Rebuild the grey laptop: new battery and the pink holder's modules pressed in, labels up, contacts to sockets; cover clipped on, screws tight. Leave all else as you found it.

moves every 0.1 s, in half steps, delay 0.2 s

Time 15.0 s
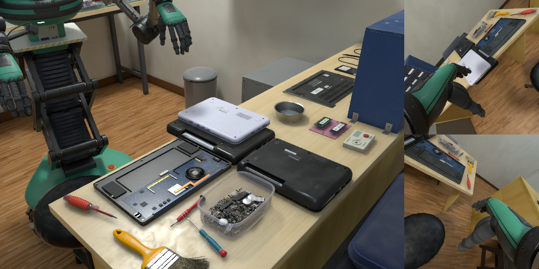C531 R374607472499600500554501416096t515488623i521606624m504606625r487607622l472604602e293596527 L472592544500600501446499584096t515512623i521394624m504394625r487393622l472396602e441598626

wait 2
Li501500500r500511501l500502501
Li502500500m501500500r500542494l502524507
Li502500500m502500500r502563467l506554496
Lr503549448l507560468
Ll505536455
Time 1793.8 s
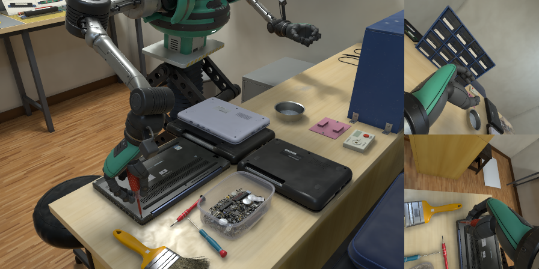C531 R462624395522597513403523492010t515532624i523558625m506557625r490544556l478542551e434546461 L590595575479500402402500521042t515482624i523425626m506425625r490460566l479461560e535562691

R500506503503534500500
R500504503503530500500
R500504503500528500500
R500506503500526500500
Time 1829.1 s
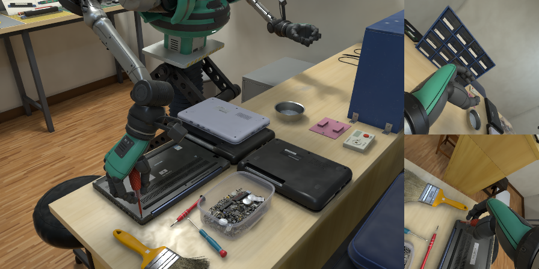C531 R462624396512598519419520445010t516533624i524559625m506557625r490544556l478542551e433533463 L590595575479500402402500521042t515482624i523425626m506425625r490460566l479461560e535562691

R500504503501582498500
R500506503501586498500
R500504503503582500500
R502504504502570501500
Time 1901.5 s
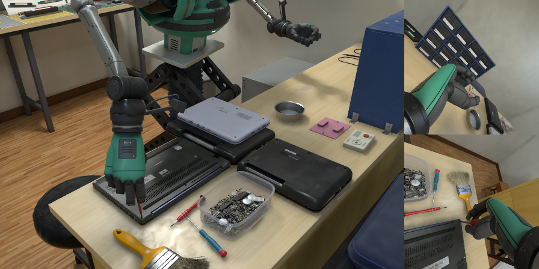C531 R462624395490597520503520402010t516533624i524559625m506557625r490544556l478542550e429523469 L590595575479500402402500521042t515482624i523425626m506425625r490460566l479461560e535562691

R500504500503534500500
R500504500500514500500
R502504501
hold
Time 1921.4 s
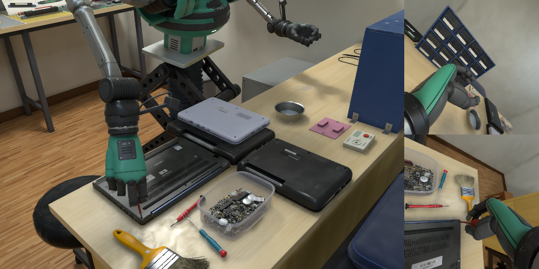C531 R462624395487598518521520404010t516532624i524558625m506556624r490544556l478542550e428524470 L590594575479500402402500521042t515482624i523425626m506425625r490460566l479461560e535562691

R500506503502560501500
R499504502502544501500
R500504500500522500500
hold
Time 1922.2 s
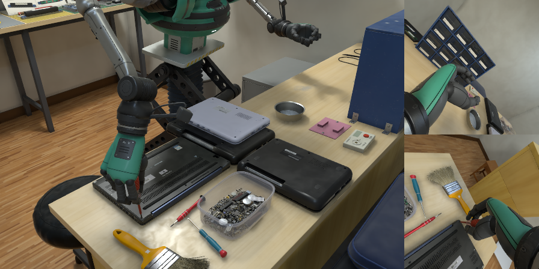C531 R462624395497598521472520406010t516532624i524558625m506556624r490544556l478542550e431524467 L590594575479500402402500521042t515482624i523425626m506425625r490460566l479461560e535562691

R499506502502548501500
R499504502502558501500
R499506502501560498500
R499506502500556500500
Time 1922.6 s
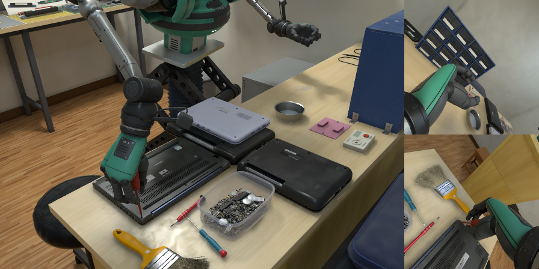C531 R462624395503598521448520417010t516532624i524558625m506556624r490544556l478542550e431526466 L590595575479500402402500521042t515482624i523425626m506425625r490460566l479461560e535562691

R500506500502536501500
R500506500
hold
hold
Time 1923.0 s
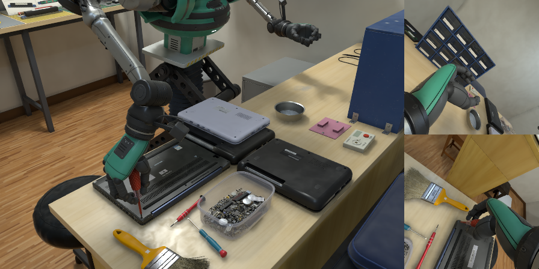C531 R462624395509598520425520437010t516532624i524558625m506556624r490544556l478542550e432532464 L590595575479500402402500521042t515482624i523425626m506425625r490460566l479461560e535562691

R500506500500508500500
R500506503500522500500
R500504503500540500500
R500504503501554498500
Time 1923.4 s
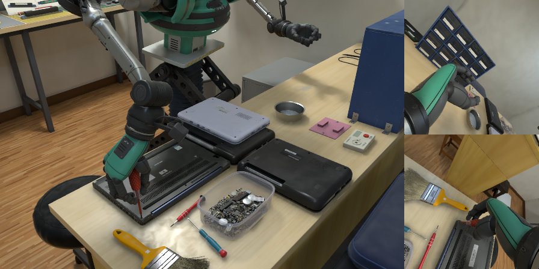C531 R462624395510598519422520441010t516532624i524558625m506556624r490544556l478542550e433533464 L590595575479500402402500521042t515482624i523425626m506425625r490460566l479461560e535562691

R500506503503560500500
R500506503502560501500
R500506503502546501500
R499506502500524500500t501518494m500495498
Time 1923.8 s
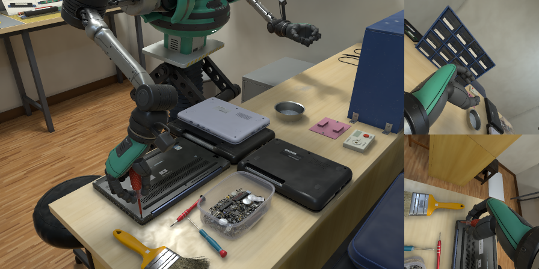C531 R462624396517598514406520474010t516532624i524558625m506556624r490544556l478542550e433540462 L590594575479500402402500521042t515482624i523425626m506425625r490460566l479461560e535562691

hold
hold
hold
R500504500502508501500
R502504501503522500500
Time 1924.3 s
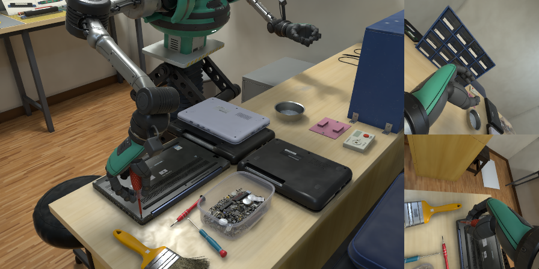C531 R462624396519598511403520489010t516532624i524558625m506556624r490544556l478542550e434546462 L590595575479500402402500521042t515482624i523425626m506425625r490460566l479461560e535562691

R502506501501540498500
R500504503500554500500
R502504504500560500500
R503506503500560500500
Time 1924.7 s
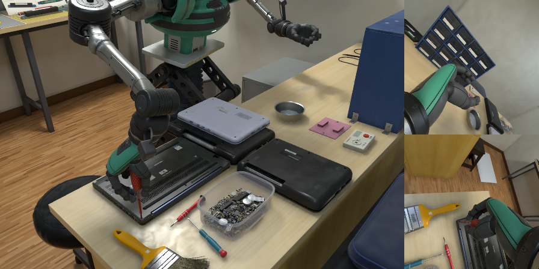C531 R463624396521597509402520504010t516532624i524558625m506556624r490544556l478542550e435551461 L590594575479500402402500521042t515482624i523425626m506425625r490460566l479461560e535562691

R502506501502546501500
R502506501502522501500
hold
hold
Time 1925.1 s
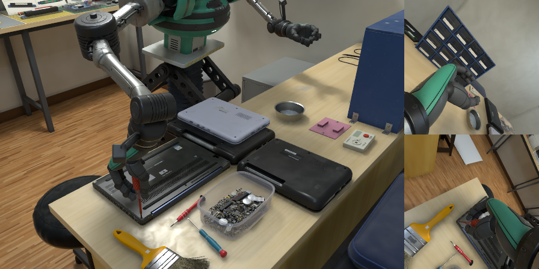C531 R463624396522598500411520542010t516532624i524558625m506556624r490544556l478542550e438559461 L590595575479500402402500521042t515482624i523425626m506425625r490460566l479461560e535562691

R500506500500504500500
R500504500500516500500
R501504498501532498500
R501506498501548498500
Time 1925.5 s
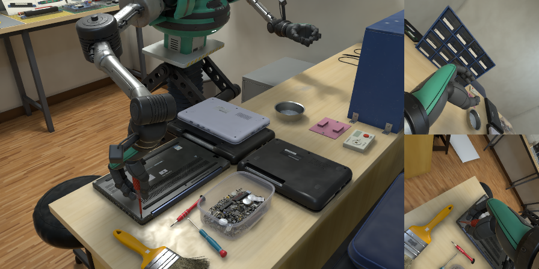C531 R463624397522598499413520545010t516532624i524558625m506556624r490544556l478542550e439560460 L590595575479500402402500521042t515482624i523425626m506425625r490460566l479461560e535562691

R501506498500560500500
R503504500502562501500
R503504500502554501500
R500504500500534500500
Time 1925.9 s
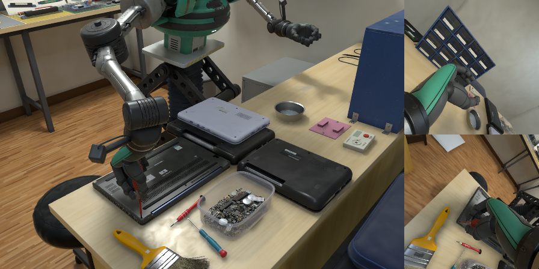C531 R463625396521598492431520570010t515532624i524558625m506556624r490544556l478542550e442563460 L590595575479500402402500521042t515482624i523425626m506425625r490460566l479461560e535562691

R500504500
hold
hold
R500504500500502500500
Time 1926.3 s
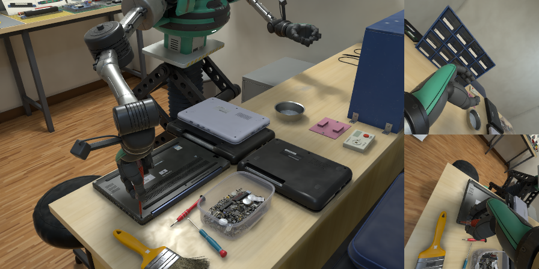C531 R463625396518598488451520585010t515532624i524558625m506556624r490544556l478542550e444564459 L590595575479500402402500521042t515482624i523425626m506425625r490460566l479461560e535562691

R500506500500516500500
R501504498500532500500
R501504498501548498500
R501504498501558498500
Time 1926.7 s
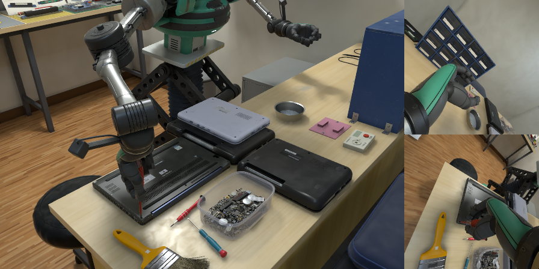C531 R463625396517598486458520588010t515532624i524558625m506556624r490544556l478542550e444564459 L590595575479500402402500521042t515482624i523425626m506425625r490460566l479461560e535562691

R501504498500562500500
R503506500502556501500
R500506500501534498500
hold
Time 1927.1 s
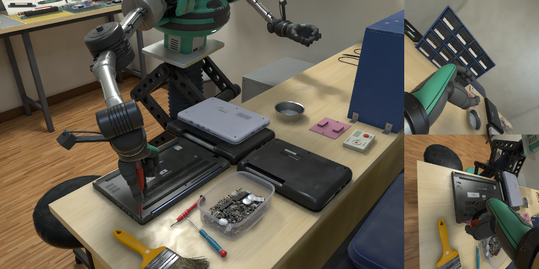C531 R464625396510598480496520598010t515532624i524558625m506556624r490544556l478542550e444565460 L590595575479500402402500521042t515482624i523425626m506425625r490460566l479461560e535562691

R500504500500502500500
hold
hold
R500494500
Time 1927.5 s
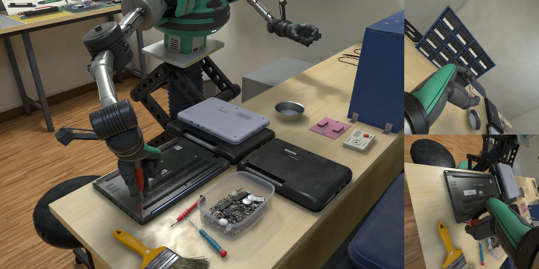C531 R464625396508598480506520598010t515532624i524558625m506556624r490544556l478542550e443565460 L590595575479500402402500521042t515482624i523425626m506425625r490460566l479461560e535562691

R498484499500494500500
R498484499500458500500
R497490500500418500500
R500498500499398502500
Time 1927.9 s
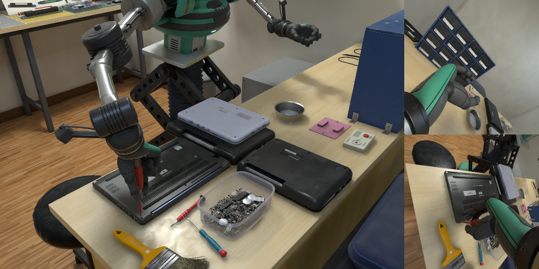C531 R463623396509598480501520598010t516532624i524558625m506556625r490544556l478542550e443564460 L590594575478500402402500522042t515482624i523425626m506425625r490460566l479461560e535562691

R498500499499394502500
R498500499499394502500
R497498497500394500500
R497500497500394500500
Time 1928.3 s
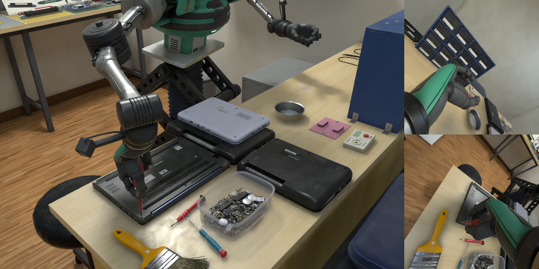C531 R464622396520598491435520573010t516532624i524558625m506556625r490544556l478542550e443562459 L590595575479500402402500521042t515482624i523425626m506425625r490460566l479461560e535562691

R498500496500394500500
R500500497498394499500
R500498497498394499500
R498498499500396500500
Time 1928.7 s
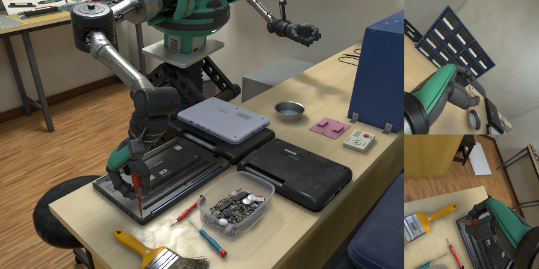C531 R463623396520598508402520507010t516532624i524558625m506556625r490544556l478542550e436553461 L590594575479500402402500521042t515482624i523425626m506425625r490460566l479461560e535562691

R500498497500396500500
R500498497498396499500
R500498497500396497500
R500498497500394497500
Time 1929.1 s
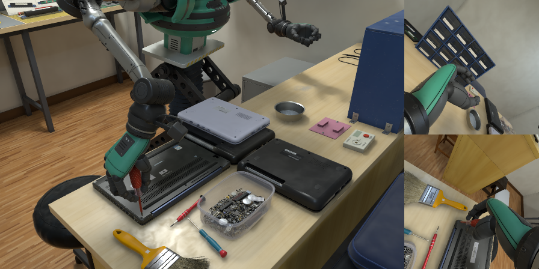C531 R463623395509597521426520436010t516532624i524558625m506556625r490544556l478542550e432534464 L590595575479500402402500521042t515482624i523425626m506425625r490460566l479461560e535562691

R501498496497396497500
R501498496497400497500
R501500496498406499500
R501500496498436499500
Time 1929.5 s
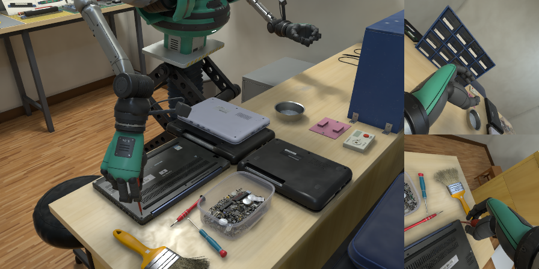C531 R462623395493597522491521403010t516532624i524558625m506556625r490544556l478542550e430523468 L590594575479500402402500521042t515482624i523425626m506425625r490460566l479461560e535562691

R500498497498472499500
hold
hold
R502506501
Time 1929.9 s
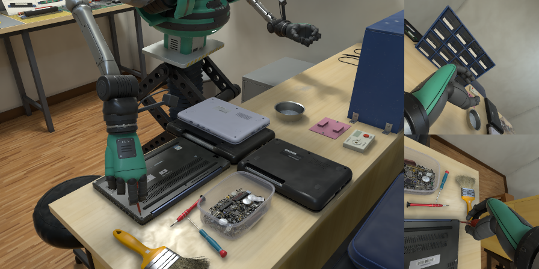C531 R462623394486597517528521406010t516532624i524558625m506556625r490544556l478542550e427523470 L590594575478500402402500522042t515482624i523425626m506425625r490460566l479461560e535562691

R503510503
R502510501
R502506501
R500504500
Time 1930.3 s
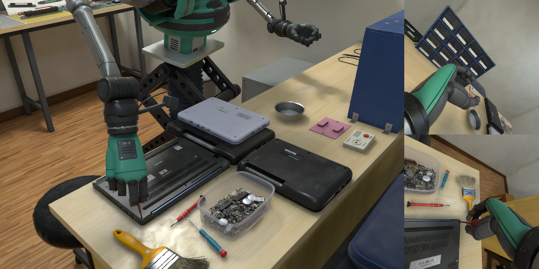C531 R462624395486597518528521406010t516532624i524558625m506556625r490544556l478542550e427524470 L590595575479500402402500521042t515482624i523425626m506425625r490460566l479461560e535562691

hold
hold
R500502500
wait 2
R500502500500508500500
R498504499500522500500
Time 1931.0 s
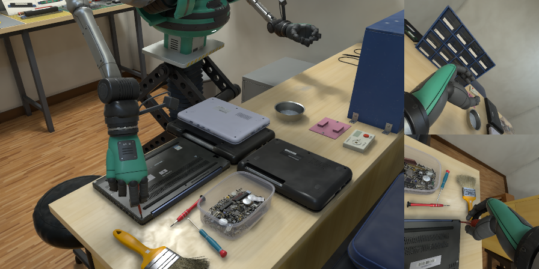C531 R462624394486597517527521406010t515532624i524558625m506556625r490544556l478542550e427524470 L590595575479500402402500521042t515482624i523425626m506425625r490460566l479461560e535562691

R497504500501540498500
R499504502503554500500
R499506502502560501500
R499506502502560501500
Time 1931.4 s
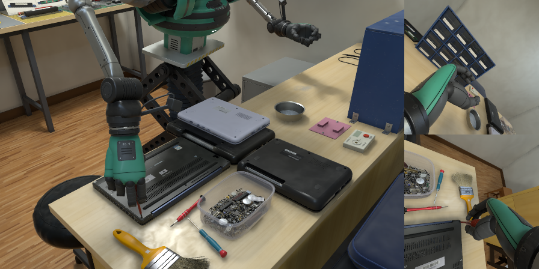C531 R462624394489597519513521403010t515532624i524558625m506556625r490544556l478542550e428524469 L590594575479500402402500521042t515482624i523425626m506425625r490460566l479461560e535562691

R499504502502546501500
R500504500500524500500
hold
hold
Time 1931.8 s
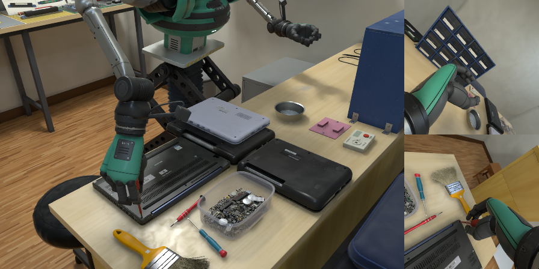C531 R462624395497597523475521406010t515532624i524558625m506556625r490544556l478542550e431524467 L590595575479500402402500521042t515482624i523425626m506425625r490460566l479461560e535562691

R500504500500502500500
R499506502502516501500
R499506502502532501500
R499506502500548500500
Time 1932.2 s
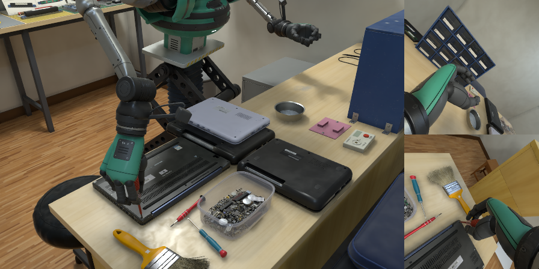C531 R462624395498597522470521407010t515532624i524558625m506556625r490544556l478542550e431525467 L590594575479500402402500521042t515482624i523425626m506425625r490460566l479461560e535562691

R497506503500558500500
R497506503502560501500
R499506502502554501500
R499506502502534501500
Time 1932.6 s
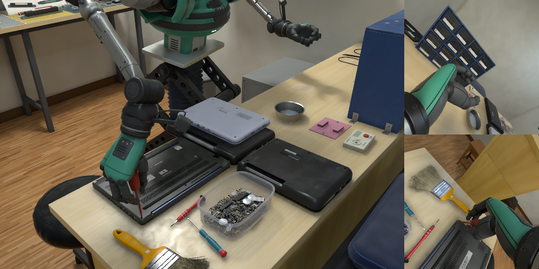C531 R462624395506598521440521423010t516532624i524558625m506556625r490544556l478542550e432527465 L590595575479500402402500521042t515482624i523425626m506425625r490460566l479461560e535562691

R499506502500514500500
hold
hold
R500506500502502501500
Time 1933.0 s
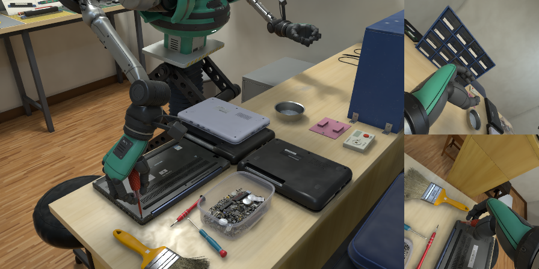C531 R462624395511598519425521437010t515532624i524558625m506556625r490544556l478542550e433531464 L590595575479500402402500521042t515482624i523425626m506425625r490460566l479461560e535562691

R500506500502516501500
R499504502500532500500
R499506504501548498500
R499506504503558500500
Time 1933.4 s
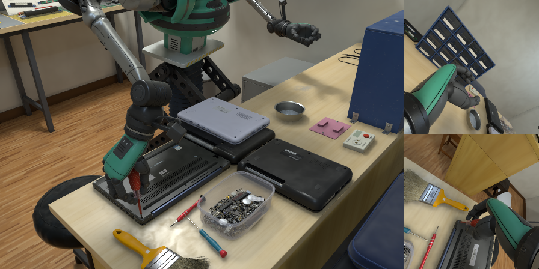C531 R462624395512598519420521443010t515532624i524558625m506556625r490544556l478542550e433532464 L590595575479500402402500521042t515482624i523425626m506425625r490460566l479461560e535562691

R499504504502562501500
R499504504502556501500
R499504504502534501500
R499504502t502517494
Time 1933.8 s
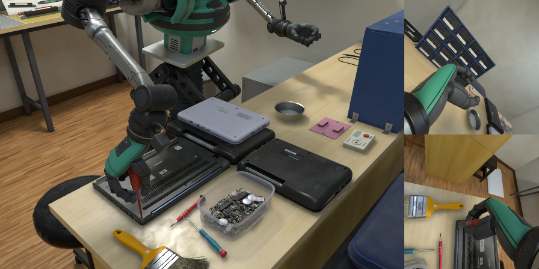C531 R462624396519597513404521479010t515532624i524558625m506556625r490544556l478542550e433540462 L590595575479500402402500521042t515482624i523425626m506425625r490460566l479461560e535562691

hold
hold
R500504500500504500500
R500504500500516500500
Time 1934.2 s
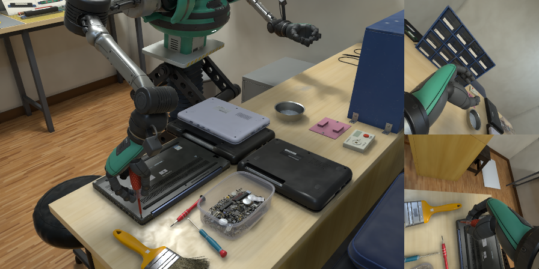C531 R462624396520597511403521489010t516532624i524558625m506556625r490544556l478542550e434544462 L590595575479500402402500521042t515482624i523425626m506425625r490460566l479461560e535562691

R502504501500532500500
R502504501500548500500
R502506501500560500500
R502506501502562501500
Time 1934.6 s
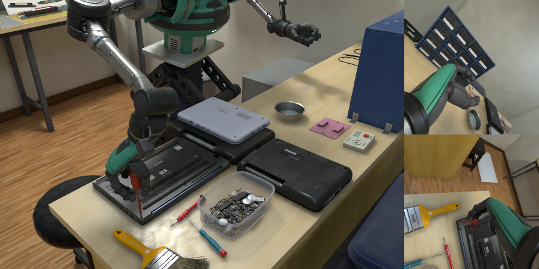C531 R462624396521597508402521504010t516532624i524558625m506556625r490544556l478542550e434547461 L590595575479500402402500521042t515482624i523425626m506425625r490460566l479461560e535562691

R502504501502554501500
R502504501500534500500
hold
hold
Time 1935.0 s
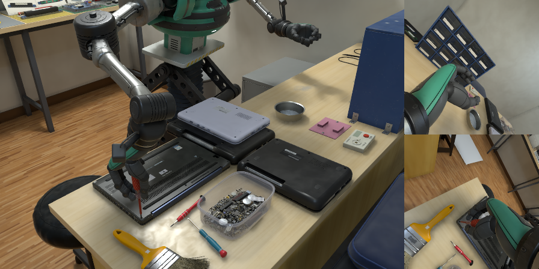C531 R463624396522598499412521542010t516532624i524558625m506556625r490544556l478542550e437558461 L590595575479500402402500521042t515482624i523425626m506425625r490460566l479461560e535562691

hold
R500504500500502500500
R502506501503516500500
R503506500503532500500
R503504500500548500500
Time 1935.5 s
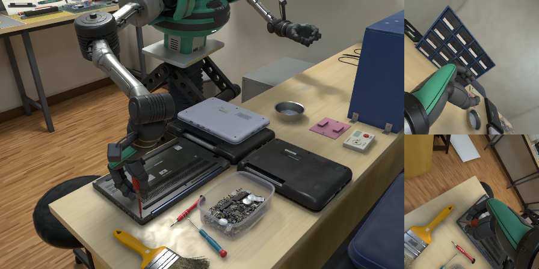C531 R463624397522597498413521544010t516532624i524558625m506556625r490544556l478542550e438558461 L590595575479500402402500521042t515482624i523425626m506425625r490460566l479461560e535562691

R503504503500558500500
R503506503500562500500
R503504500502556501500
R501504498503534500500
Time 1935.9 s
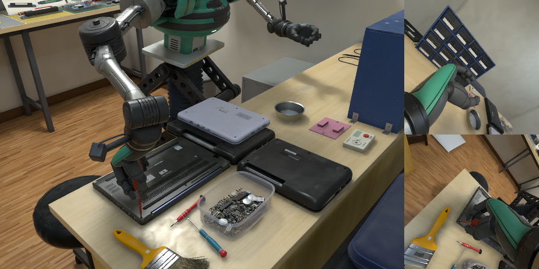C531 R463625397521597491431521569010t516532624i524558625m506556624r490544556l478542550e441562460 L590595575479500402402500521042t515482624i523425626m506425625r490460566l479461560e535562691

R500506500
hold
hold
R500504500500504500500
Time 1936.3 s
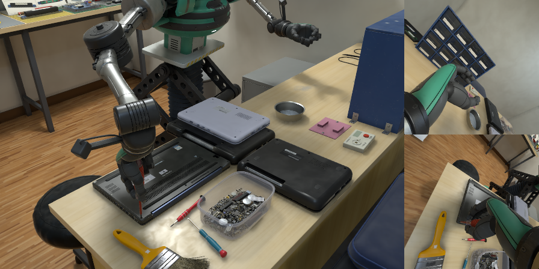C531 R463625396518598487451520585010t516532624i524558625m506556624r490544556l478542550e443564460 L590595575479500402402500521042t515482624i523425626m506425625r490460566l479461560e535562691

R500506500500516500500
R500506500500532500500
R503504500500548500500
R503504500503560500500
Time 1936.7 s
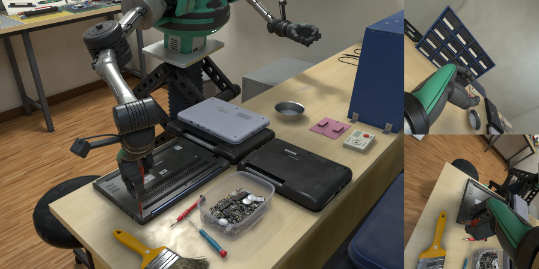C531 R464625396517597486455521587010t516532624i524558625m506556624r490544556l478542550e443564460 L590595575479500402402500521042t515482624i523425626m506425625r490460566l479461560e535562691

R501506498503562500500
R501506498500556500500
R500506500500534500500
hold
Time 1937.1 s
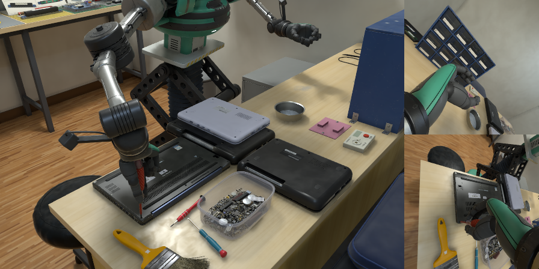C531 R464625396510598481491520598010t516532624i524558625m506556624r490544556l478542550e444565460 L590595575479500402402500521042t515482624i523425626m506425625r490460566l479461560e535562691

hold
R500492500
R500482500500494500500
R498482499500458500500
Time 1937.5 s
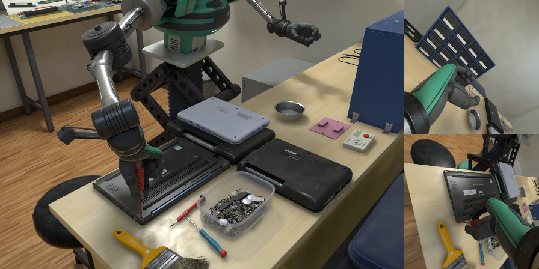C531 R464625396507597479506521598010t516532624i524558625m506556624r490544556l478542550e443565460 L590595575479500402402500521042t515482624i523425626m506425625r490460566l479461560e535562691

R497492500500418500500
R497498500500398500500
R497500500499394502500
R497500497499394502500
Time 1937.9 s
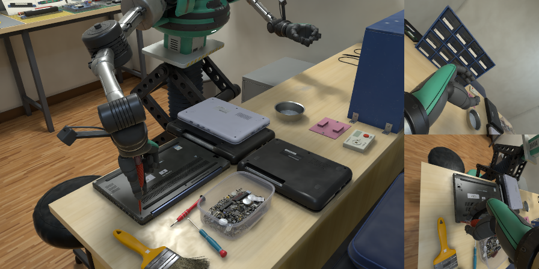C531 R464622396514597482477521595010t516532624i524558625m506556625r490544556l478542550e443563459 L590594575479500402402500521042t515482624i523425626m506425625r490460566l479461560e535562691

R497500497500394500500
R498498496500394500500
R500498497500394500500t500517495
R500500497500396500500
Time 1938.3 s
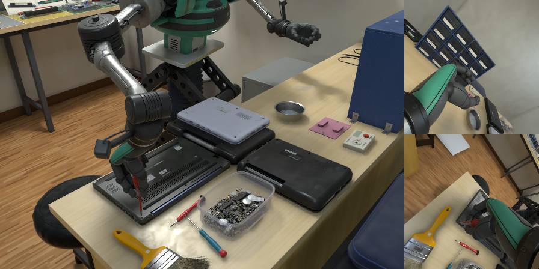C531 R463622396522597497417521552010t516532624i524558625m506556625r490544556l478542550e439559460 L590594575479500402402500521042t515482624i523425626m506425625r490460566l479461560e535562691

R500500497500396500500
R500500497498394499500
R498498496498394499500
R498496496498396499500
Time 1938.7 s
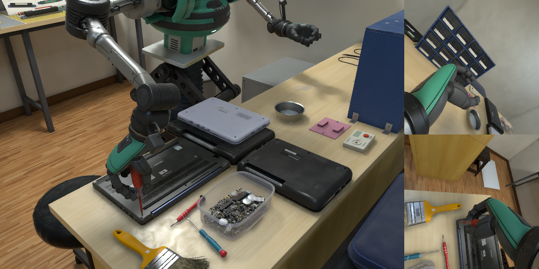C531 R463622396518597513404520479010t516532624i524558625m506556625r490544556l478542550e433543462 L590594575479500402402500521042t515482624i523425626m506425625r490460566l479461560e535562691

R500496497498396499500
R500498497498394499500
R501500496498396499500
R501500496498400499500
